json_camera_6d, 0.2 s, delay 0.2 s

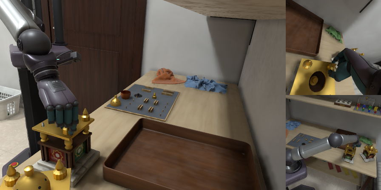R -204 88 552, -7 93 36, 73 29 -61, 14, tips 14 26 123, 15 66 125, 7 45 69, -10 42 62, -21 41 56. Camera 472, 8 -93 -37
{"arm": {"position": [-0.204, 0.088, 0.552], "rotation": [0.674, -0.223, 0.704, 0.735, 0.294, -0.611], "gripper": 0.014, "thumb": [0.014, 0.026, 0.123], "index": [0.015, 0.066, 0.125], "middle": [0.007, 0.045, 0.069], "ring": [-0.010, 0.042, 0.062], "little": [-0.021, 0.041, 0.056]}}

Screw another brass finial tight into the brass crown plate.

{"arm": {"position": [-0.204, 0.088, 0.552], "rotation": [0.675, -0.222, 0.704, 0.735, 0.294, -0.611], "gripper": 0.008, "thumb": [-0.001, 0.032, 0.124], "index": [0.031, 0.060, 0.125], "middle": [0.007, 0.045, 0.068], "ring": [-0.010, 0.042, 0.062], "little": [-0.021, 0.041, 0.056]}}
